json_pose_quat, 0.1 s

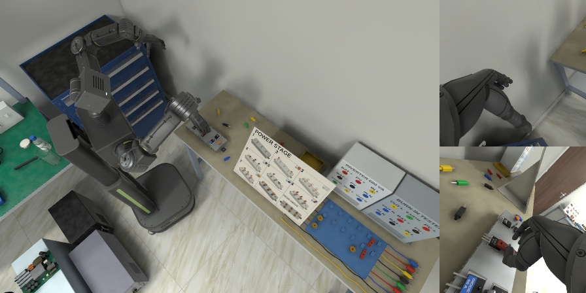R 452 -111 66, 3 -6 -100, 17 -98 6, 9, tips 15 24 90, 15 55 91, 6 37 61, -8 33 53, -18 33 48. L 449 331 312, 0 0 -100, -100 0 0, 81, tips 13 10 103, 18 -89 104, 3 -90 105, -11 -90 102, -24 -88 86. Base. Camera 179 -791 1211, 22 42 -88, 83 -56 -7
{"right": {"position": [0.452, -0.111, 0.066], "rotation": [0.029, 0.996, 0.086, 0.014], "gripper": 0.009, "thumb": [0.015, 0.024, 0.090], "index": [0.015, 0.055, 0.091], "middle": [0.006, 0.037, 0.061], "ring": [-0.008, 0.033, 0.053], "little": [-0.018, 0.033, 0.048]}, "left": {"position": [0.449, 0.331, 0.312], "rotation": [0.002, 0.707, -0.707, 0.000], "gripper": 0.081, "thumb": [0.013, 0.010, 0.103], "index": [0.018, -0.089, 0.104], "middle": [0.003, -0.090, 0.105], "ring": [-0.011, -0.090, 0.102], "little": [-0.024, -0.088, 0.086]}, "base": [0.000, 0.000, 0.000]}

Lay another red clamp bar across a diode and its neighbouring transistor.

{"right": {"position": [0.444, -0.110, 0.089], "rotation": [0.030, 0.996, 0.085, 0.013], "thumb": [0.015, 0.025, 0.090], "index": [0.014, 0.055, 0.091], "ring": [-0.008, 0.034, 0.054], "little": [-0.018, 0.033, 0.050]}, "left": {"position": [0.448, 0.331, 0.312]}}
